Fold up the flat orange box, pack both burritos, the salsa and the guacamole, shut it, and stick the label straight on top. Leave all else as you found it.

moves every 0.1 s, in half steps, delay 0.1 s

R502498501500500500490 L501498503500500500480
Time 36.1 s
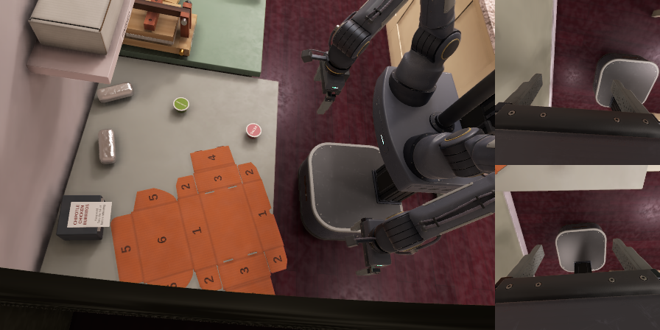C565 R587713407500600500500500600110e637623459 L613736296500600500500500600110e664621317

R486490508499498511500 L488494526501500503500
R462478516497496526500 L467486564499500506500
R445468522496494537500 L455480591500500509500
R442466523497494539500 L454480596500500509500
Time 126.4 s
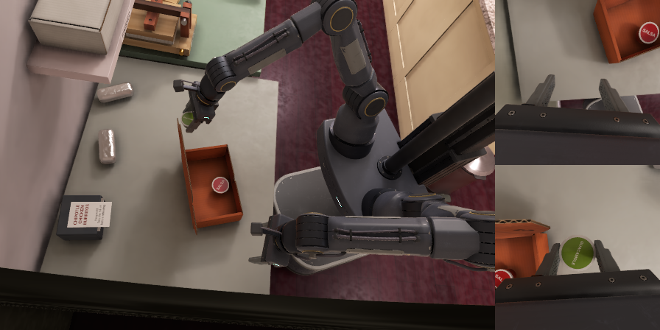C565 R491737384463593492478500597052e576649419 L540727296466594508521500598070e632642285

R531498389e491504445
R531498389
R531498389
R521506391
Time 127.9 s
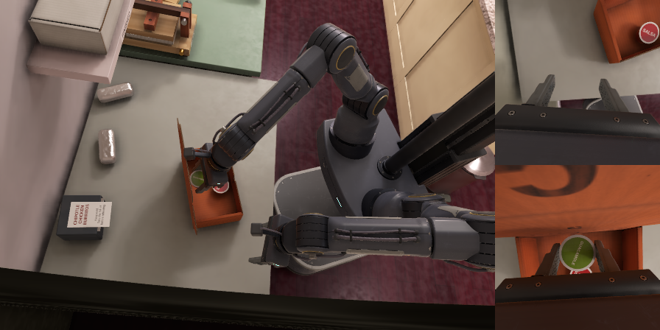C565 R500739342463593492478500597052e573653397 L540727296466594508521500598070e632642285

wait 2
R504532502
R504566502
R502580501
R502572501498500499500
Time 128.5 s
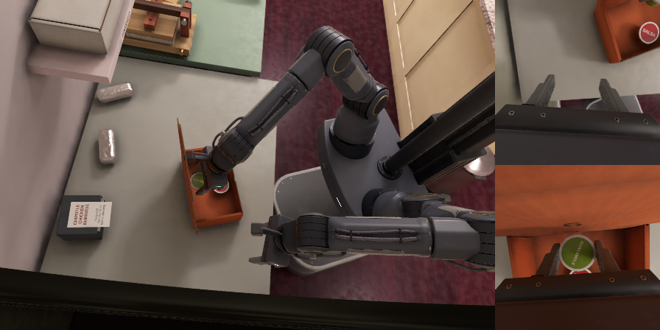C565 R500748342463593492478500597052e570657394 L540727296466594508521500598070e632642285

R504556502
R502534501500500500507
R502514501
R502502501
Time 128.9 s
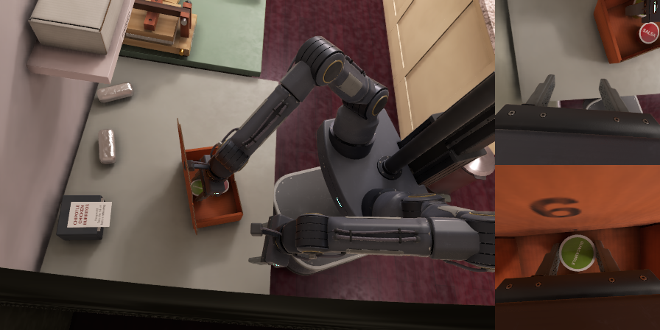C565 R500759342464593492478500597052e568660392 L540727296466594508521500598070e632642285

hold
hold
hold
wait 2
R502456501
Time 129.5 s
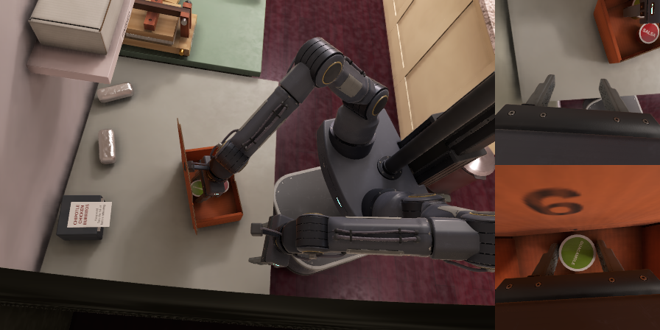C565 R500759342464593492478500597059e568660392 L540727296466594508521500598070e632642285

R502414501
R501396503
R500408509
R497436539
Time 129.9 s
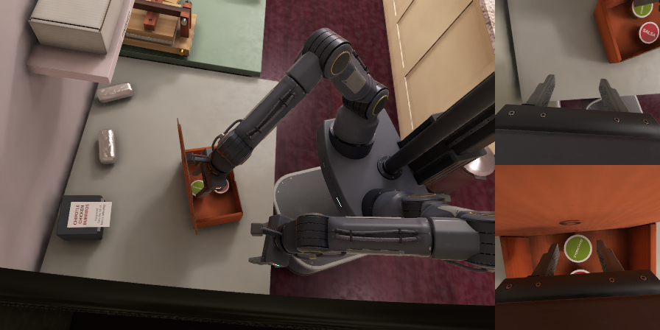C565 R500742343464593492478500597059e573653397 L540727296466594508521500598070e632642285

R493462567
R496484553
R501496519
hold
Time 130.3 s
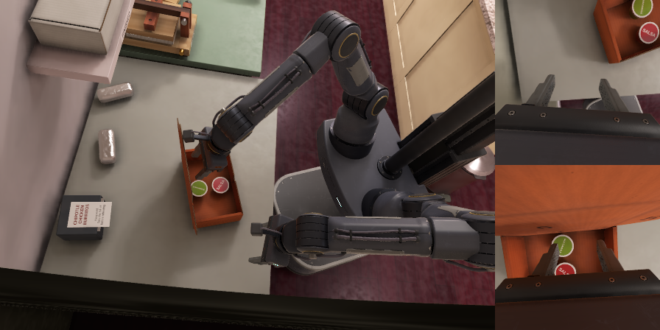C565 R499735352464593492478500597059e575650404 L540727296466594508521500598070e632642285

R502498501
hold
hold
R504500502 B501499502
R504500505500502500500 L504498502500502500500 B501498503
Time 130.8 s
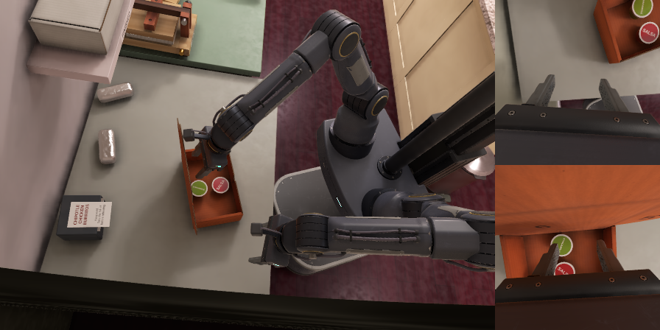C565 R499735352464593492478500597059e575650404 L540727296466594508521500598070e632642285

R506498506 L503498504 B502497504
R508498507499502502500 L503498504500502500500 B502496505
R508498507499502502500 L503498504 B502495506
R507498508500502500500 L503500504500502500500 B503495507
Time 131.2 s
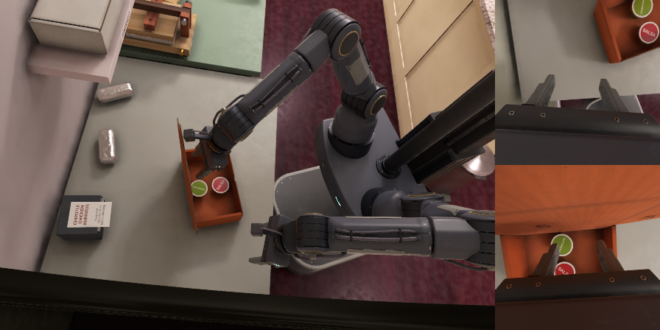C565 R499736352463593492478500597059e575649405 L540727296466594508521500598070e632642286

R509498509500504500500 L503498506500504500500 B504494508
R509500509500504500500 L502500505500504500500 B504494509
R512498511500504500500 L503498506500504500500 B504493509
R514498512500504500500 L506498506500504500500 B504492510
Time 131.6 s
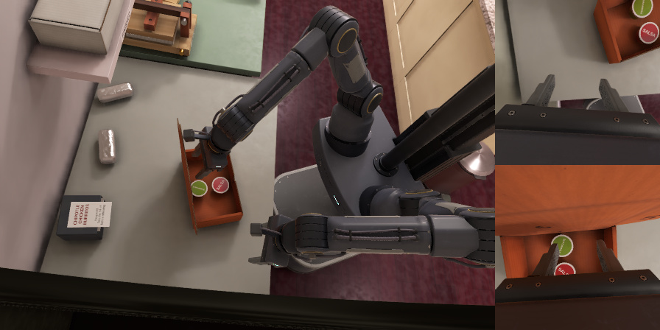C565 R499735352463593492478500597059e573648406 L540727296467594508521500598070e632642287

R511498513500504500500 L503498506500504500500 B504492511
R511498513500504500500 L503498506500504500500 B505492511
R514498512500504500500 L506498506500506500500 B505492511
R513500514500506500500e503496511 L505500507 B505491512
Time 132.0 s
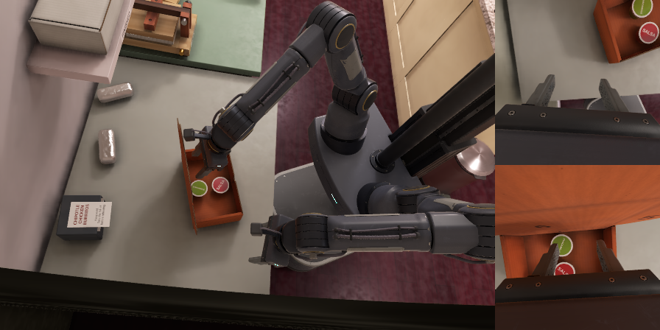C565 R499735352463593492477500597059e571646407 L540727296467594508521500598070e632642289

R515498515500506500500 L504498509499504502500 B505491513
R515498515500506500500 L502498508499506502500 B505491513
R514498512500504500500 L503498506500506500500 B505491512
R514498512500504500500 L504500505500504500500 B506491512
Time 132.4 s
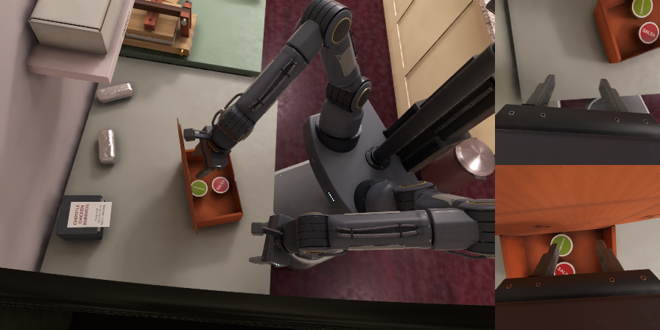C565 R499735352463593492478500598059e568645409 L540727296466594507521500598070e633642291

R513498514500506500500 L503500506500504500500 B506490512
R513500514500506500500 L503500506500506500500 B505491512
R513500514500504500500 L505498507500506500500 B505491512
R514498512500504500500 L506496506500504500500 B505492512
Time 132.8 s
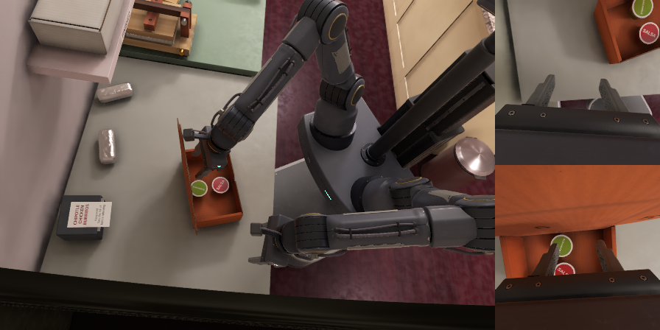C565 R499735353463593492478500598059e565644410 L539727296466594508522500598070e632642293

R512498511500504500500 L503498506500504500500 B505492511
R512500511500504500500 L503500506500504500500 B504493510
R512498511500504500500 L504500505500504500500 B504493509
R510498510500504500500 L504498505 B503493509
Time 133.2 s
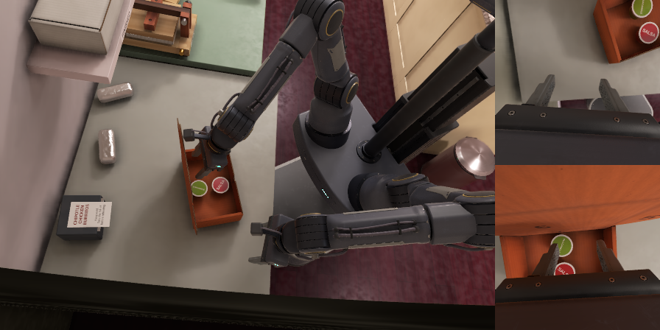C565 R499736352463593491478500597059e562642411 L540727296466594508521500598070e632642295

R509498509 L503498504500502500500 B503494508
R509498509500502500500 L503498504500504500500 B503495507
R508498507500502500500 L503498504 B503496506
R507500504500502500500 L503500504500502500500 B502496505
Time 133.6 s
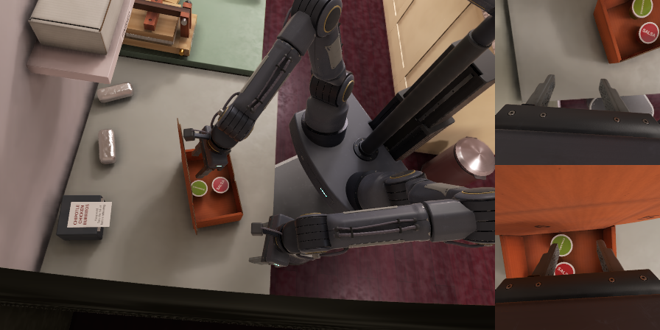C565 R499735352464593491478500597059e561641412 L540727296466594508522500598070e632642296

R504500505500502500500 B502497504
R504498505
L502498501 B501499501
hold
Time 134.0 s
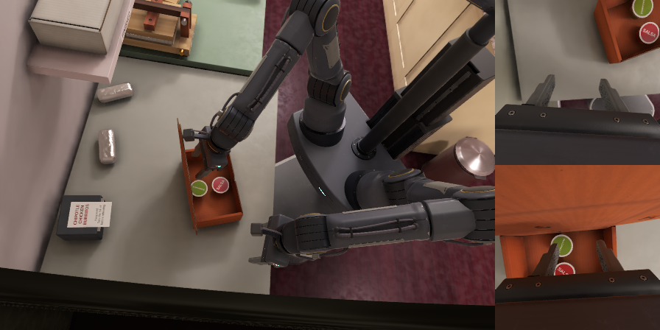C565 R499735352464593492478500597059e560641412 L540727296466594508521500598070e632642297

hold
hold
hold
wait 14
R488500551499498502515
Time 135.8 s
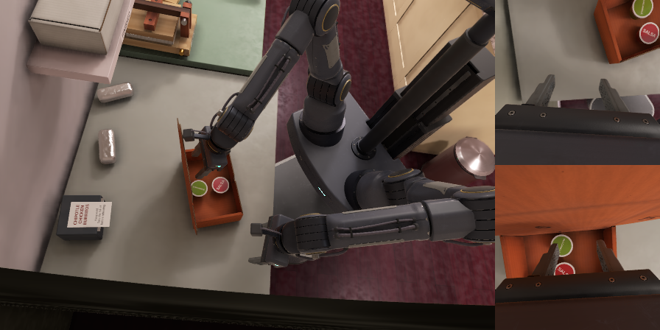C565 R499735352464593492477500597059e560641412 L540727296466594508521500598070e632642297

R476502598499496502500
R469502622498496504500
R471502619498496504500
R470502621500496504500
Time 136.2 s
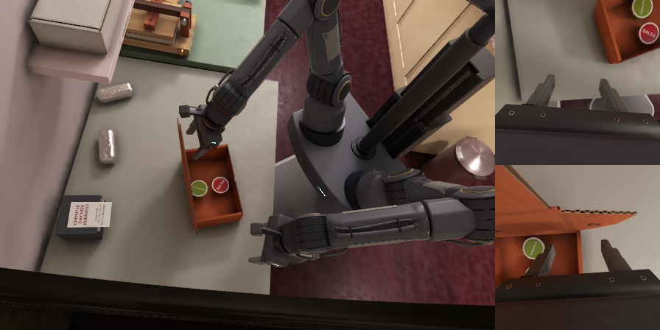C565 R493736375462592489474501597074e563639427 L540727296466594508521500598070e632642297

R470502618501496503500
R470502613499496502500
R466502612498496504500
R448502595499494506500
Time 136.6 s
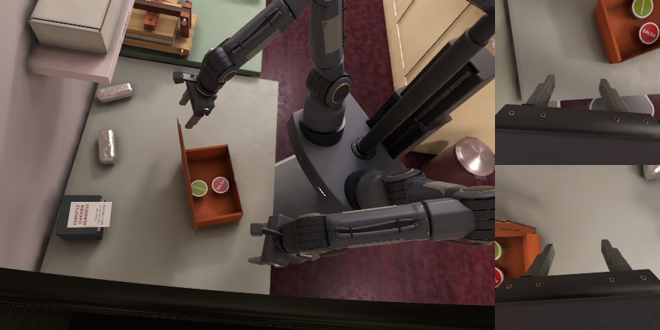C565 R486737401460591487471501596074e567639438 L540727296466594508521500598070e632642297

R427502574499492506500
R406504560499492506500
R393506549499492506500
R390514538498490508500
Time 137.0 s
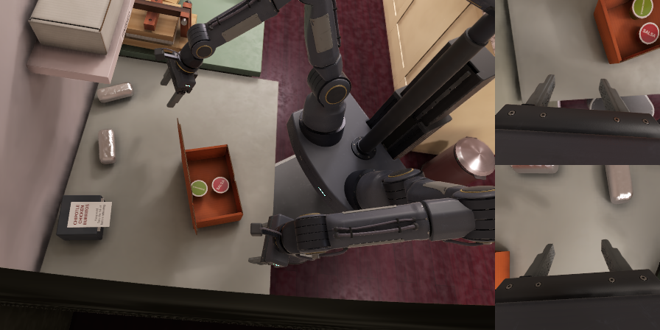C565 R466738414457589484466501594074e556645440 L539727296466594508521500598070e632642297

R391522532498490508500
R393530526498490508500
R396534519498490508500
R437524511499494506500
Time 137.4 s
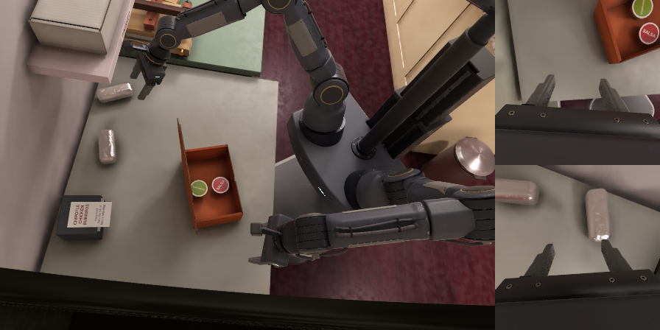C565 R443744421454586479459501591074e539659443 L539727296466594508521500598070e632642297

R478506502
hold
hold
hold
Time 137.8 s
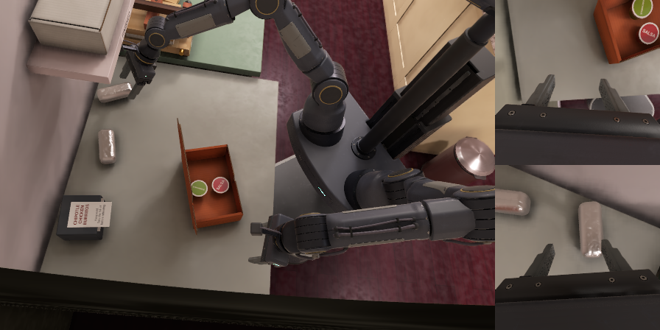C565 R440745421453586478458500591074e537661443 L540727296466594508521500598070e632642297

hold
R504498497
R505498496
hold
hold
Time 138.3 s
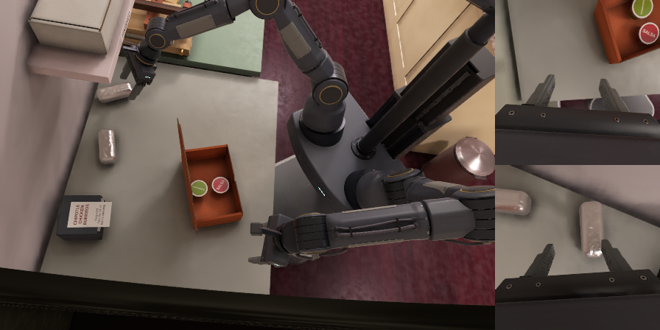C565 R440746420453586478458500591074e537661443 L539727296466594508521500598070e632642297

hold
R475514504
R448532508502502501500
R436542508
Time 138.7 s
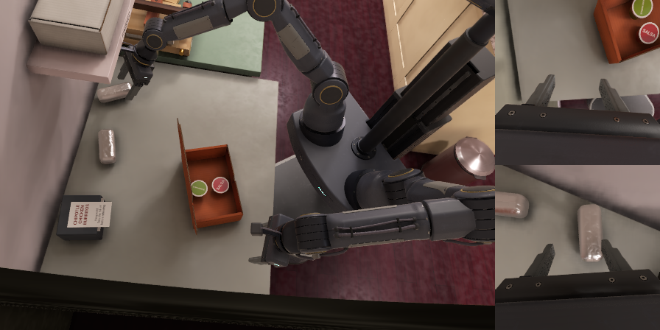C565 R434749421453586479459500591074e533666442 L540727296466594508521500598070e632642297

R443538508500502500497
R465542506499502502496
R490540501
R502524501
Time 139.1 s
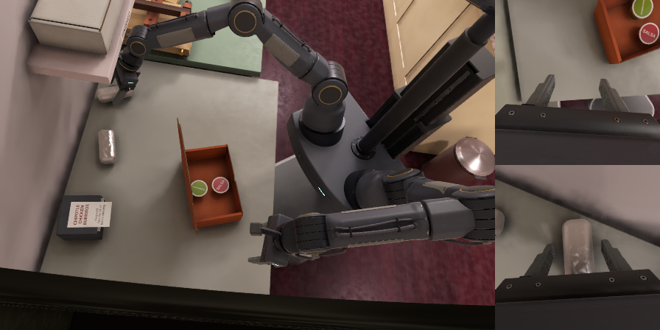C565 R426759423453586479460500591071e525677441 L539727296466594508521500598070e632642297

R504506500500500500497
hold
R503498499500500500497
hold
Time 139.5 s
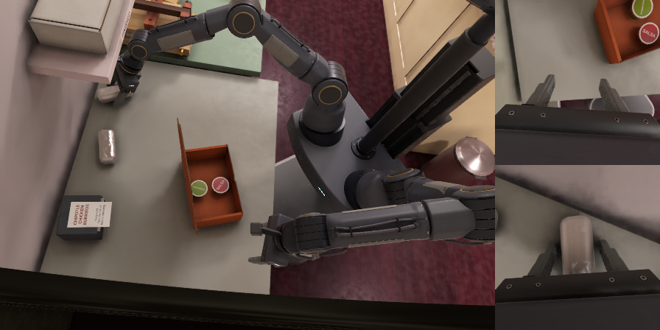C565 R426760423453586479460500591065e525677441 L539727296466594508521500598070e632642297

R502498501500500500497
hold
R503498499500500500497
hold
